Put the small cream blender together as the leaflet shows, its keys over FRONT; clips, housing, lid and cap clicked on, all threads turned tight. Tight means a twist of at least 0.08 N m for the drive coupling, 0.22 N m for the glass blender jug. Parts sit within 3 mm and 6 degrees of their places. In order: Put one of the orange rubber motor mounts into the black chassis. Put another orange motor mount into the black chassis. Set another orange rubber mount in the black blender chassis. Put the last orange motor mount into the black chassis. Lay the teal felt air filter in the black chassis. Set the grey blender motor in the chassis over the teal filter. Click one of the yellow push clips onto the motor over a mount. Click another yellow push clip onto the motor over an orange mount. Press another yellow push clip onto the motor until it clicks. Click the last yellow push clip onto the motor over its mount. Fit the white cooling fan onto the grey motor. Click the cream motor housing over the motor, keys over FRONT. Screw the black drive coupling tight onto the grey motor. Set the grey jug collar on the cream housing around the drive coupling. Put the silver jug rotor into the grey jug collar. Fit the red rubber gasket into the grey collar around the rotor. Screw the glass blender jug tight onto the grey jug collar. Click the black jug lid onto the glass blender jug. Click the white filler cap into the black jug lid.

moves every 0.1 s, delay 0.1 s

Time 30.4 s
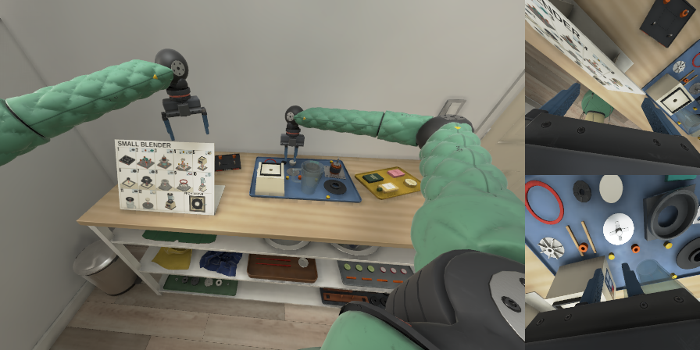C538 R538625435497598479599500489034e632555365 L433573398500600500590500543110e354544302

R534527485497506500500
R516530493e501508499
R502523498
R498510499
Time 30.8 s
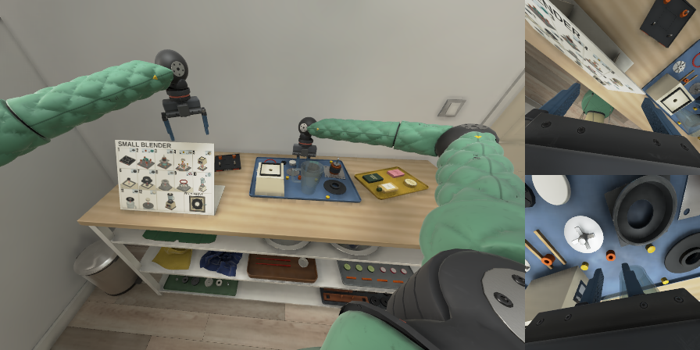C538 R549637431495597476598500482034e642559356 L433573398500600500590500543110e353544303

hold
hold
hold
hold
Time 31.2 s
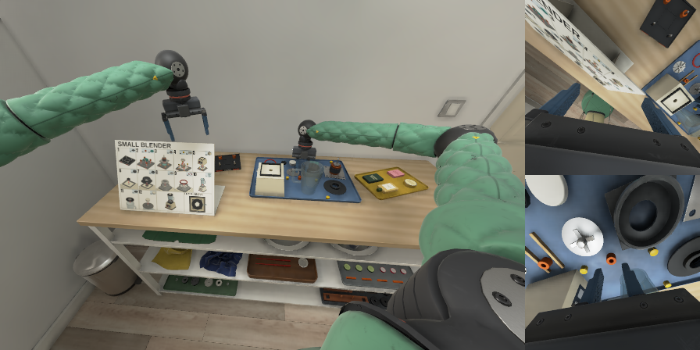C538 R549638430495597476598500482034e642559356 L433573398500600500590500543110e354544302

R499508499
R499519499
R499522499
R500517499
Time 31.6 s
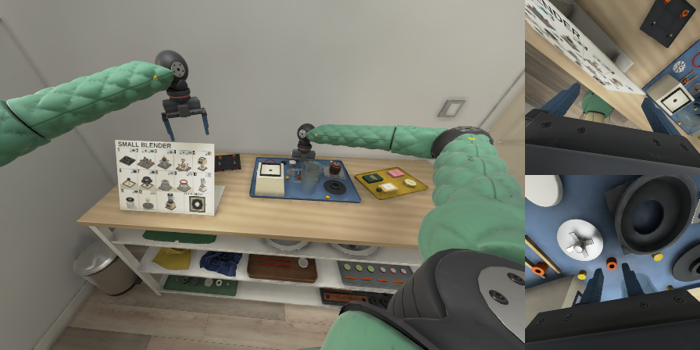C538 R549644431495597476598500482034e641560357 L433573398500600500590500543110e354544302

R500509498
R500501499501500500500
hold
hold
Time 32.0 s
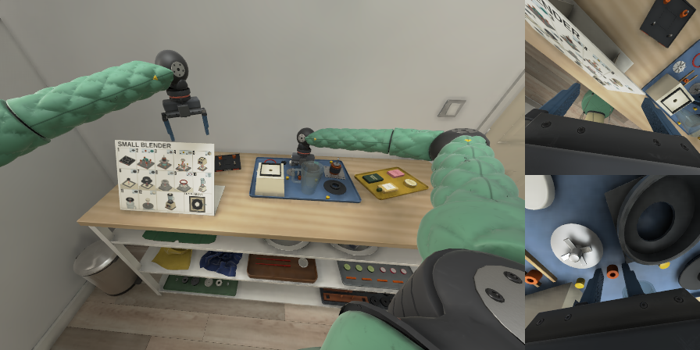C538 R549648431496597476598500482034e640562357 L433573398500600500590500543110e354544302

R499498498500500500481
hold
R500498499
hold
hold
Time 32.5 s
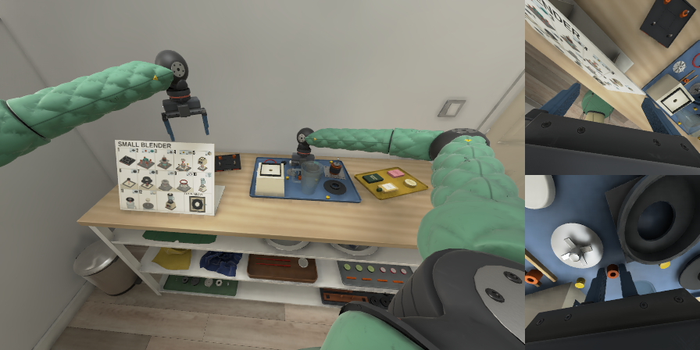C538 R549648431495597476598500482018e640562357 L433573398500600500590500543110e354544302

hold
hold
hold
R499485498
R498470499
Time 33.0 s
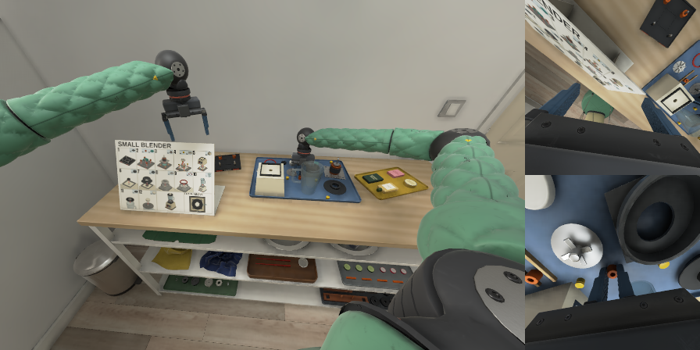C538 R549647430496597476598500482016e640562357 L433573398500600500590500543110e354544302

R492454501500498500500e491488508 Le506502505
R483446503500497500500e485485513
R467448508500494499500
R454458513500491499500
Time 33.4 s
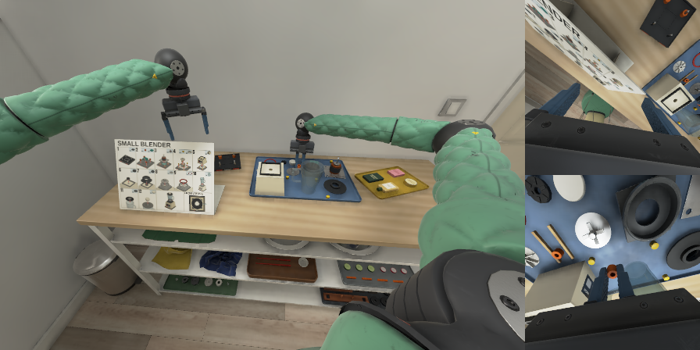C538 R544628432496597476599500485016e640557358 L433572398500600500590500543110e353543302

R442476516500489500500
R439489518500488500500
R438496518500488500500e435499537
R437497518500488500500
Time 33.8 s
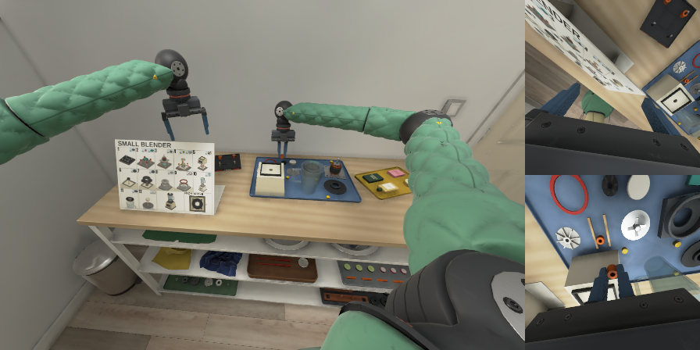C538 R521619439501597475600500502016e622554371 L433573398500600500590500543110e354543302

R437497517501488500500
R438498517501488500500
R436498518501487500500
R437499518500487500500e422504519
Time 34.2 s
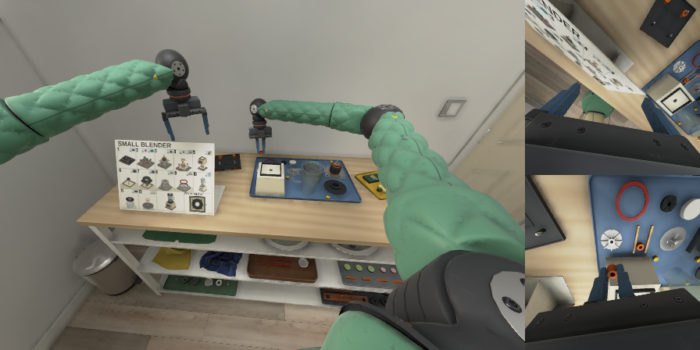C538 R494619447505597476598500519016e596553382 L434573398500600500590500543110e354543302

R437499518500488500500e419504515
R439501518501488500500e416507512
R446514515501490500500
R459529511501492500500
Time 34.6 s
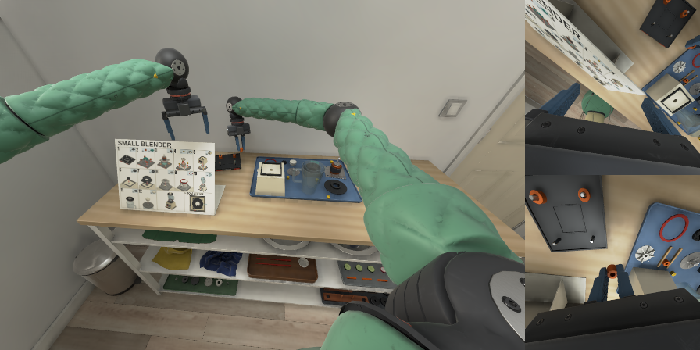C538 R468620455509597477593500537016e567553388 L434573398500600500590500543110e355543302

R478536506
R493530502501498501500
R502517499
R502505498
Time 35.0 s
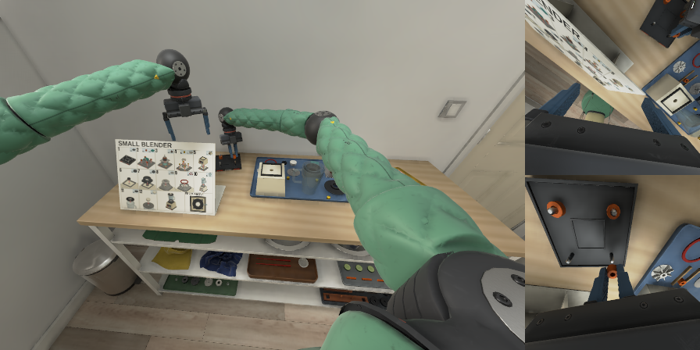C538 R460634458510597477591500542016e553560389 L434573398500600500590500543110e356543302

hold
hold
R499503499
R499507499
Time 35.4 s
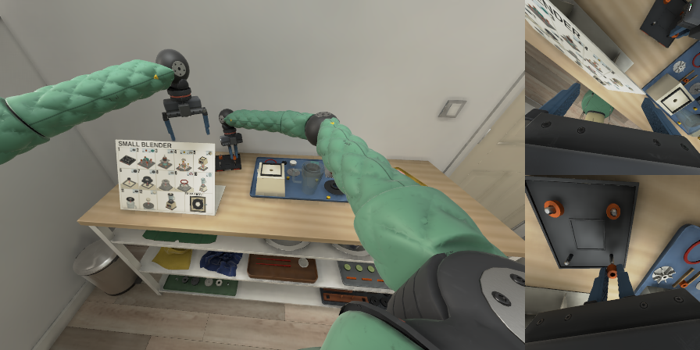C538 R460635458510597478591500542016e553561389 L434573398500600500590500543110e355543302

R500509499
R500508499
R500512498
R500517498
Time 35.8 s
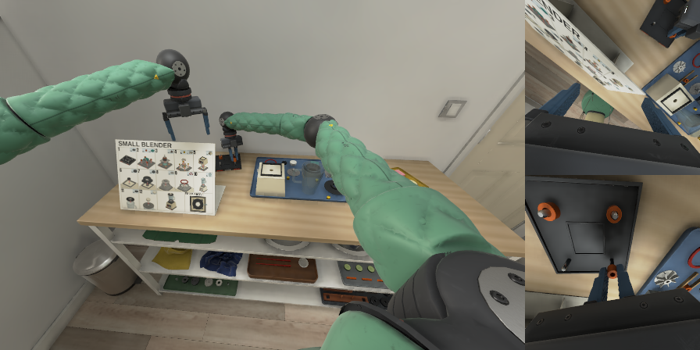C538 R460638458510597478591500542017e552563389 L434573398500600500590500543110e355543302

R500519498
R500512499
R500505499501501500497
hold
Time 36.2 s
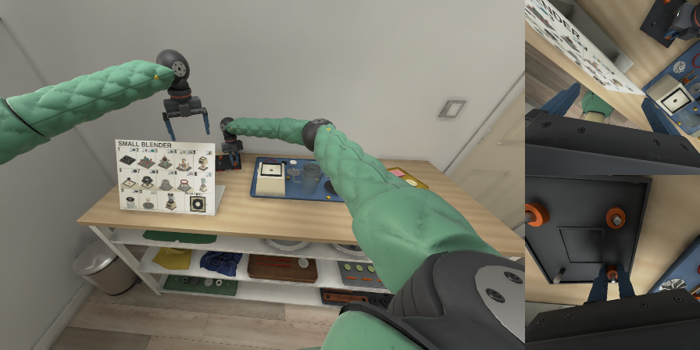C538 R460645458510597478591500542017e551567389 L434573398500600500590500543110e355543302

R500500498500500500500
hold
hold
hold
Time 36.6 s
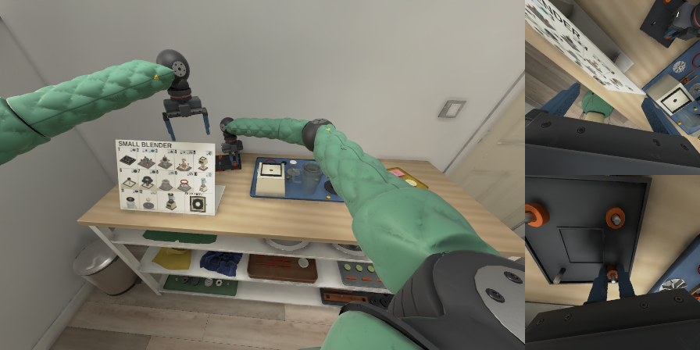C538 R460645458510597478591500541018e551567389 L434573398500600500590500543110e355543302

R500500498500500500510
R500500498500500500508
hold
hold
R500496499
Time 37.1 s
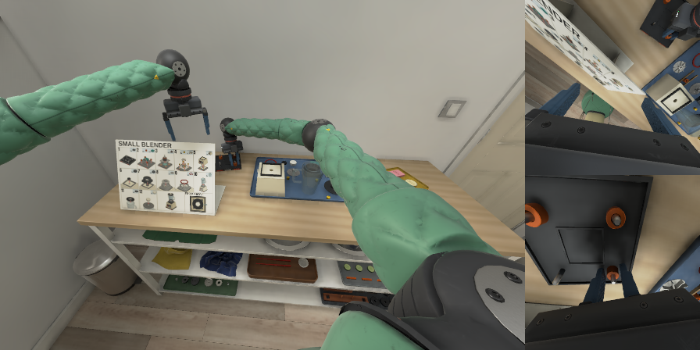C538 R460646458510597478591500542026e551567389 L434573398500600500590500543110e355543302

R500486499
R501473498
R506457496501501500500
R513448494502502500508
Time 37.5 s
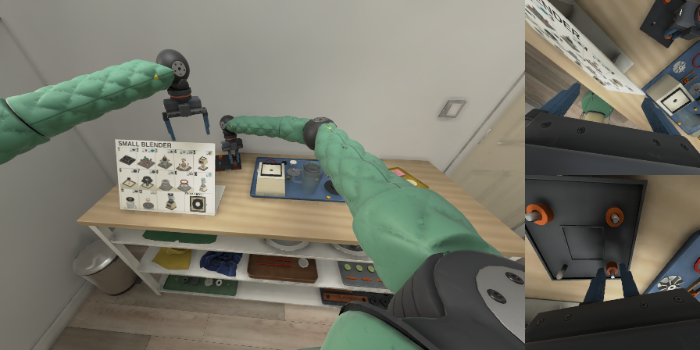C538 R460641458510597478591500541026e552564389 L434573398500600500590500543110e355543302

R528452490503505501500e529478500
R543464486505508502500
R553482485506509502500
R557495484506509502500
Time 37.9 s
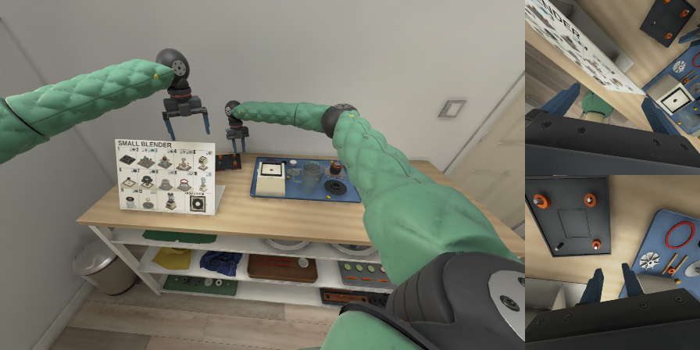C538 R472623455507598482594499535034e570553388 L434573398500600500590500543110e355543302

R559504483506510502500
R558505483506510502500
R558506482506510501500
R556508482506510501500
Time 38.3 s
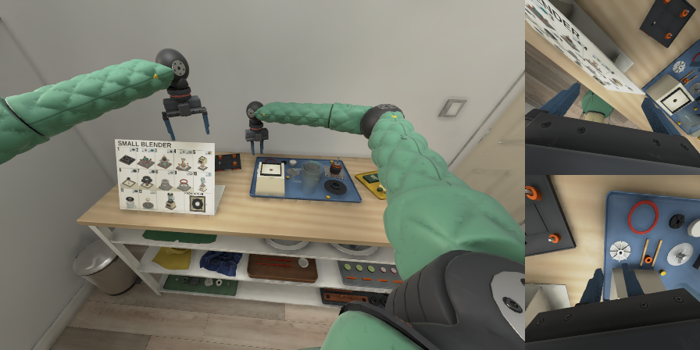C538 R496623448502600491598500521034e600553381 L434573398500600500590500543110e354543302

R550518485506509501500e542508480
R539527488504506501500e527510486
R520530493502503500500
R507527497
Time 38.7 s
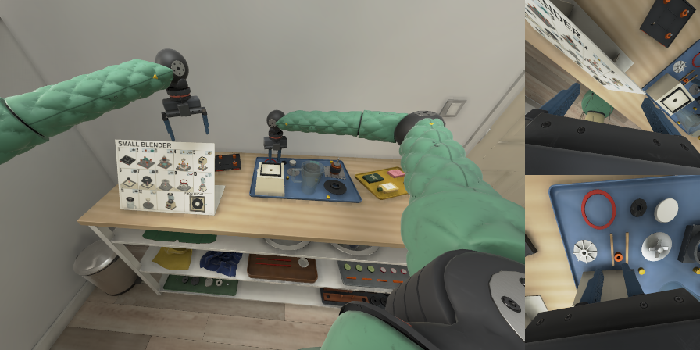C538 R516631443500600500600500509034e620555372 L433572398500600500590500543110e354543302

R499515499
hold
hold
hold
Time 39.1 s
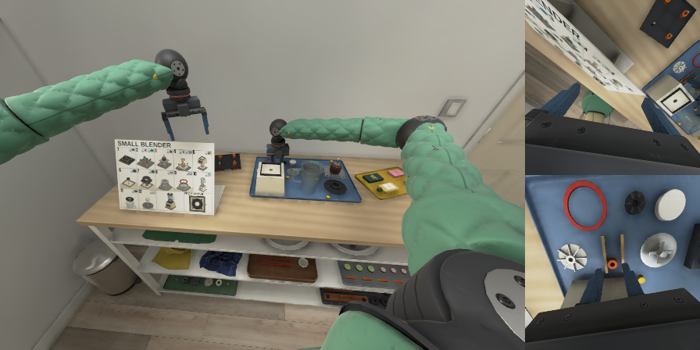C538 R518639442500600500600500508034e622558371 L433573398500600500590500543110e354543302

hold
R499507499
R499516500
R499518500
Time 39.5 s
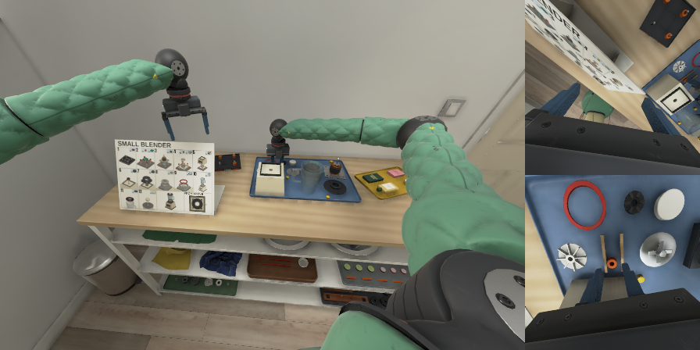C538 R518639442500600500600500508034e621558371 L433572398500600500590500543110e354543302

R500514499
R500508498
hold
hold
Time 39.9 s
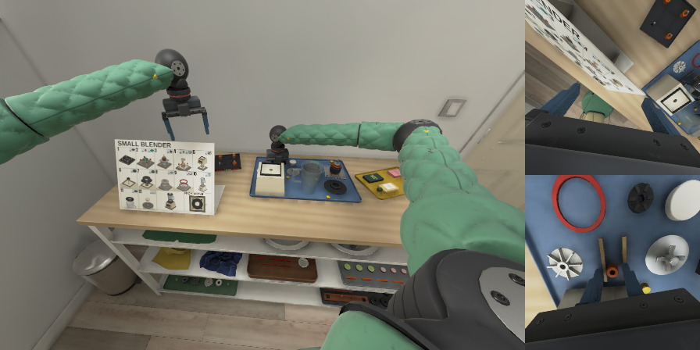C538 R518646442500600500600500508034e620561371 L433573398500600500590500543110e354543302

R500497498500500500481
hold
hold
hold
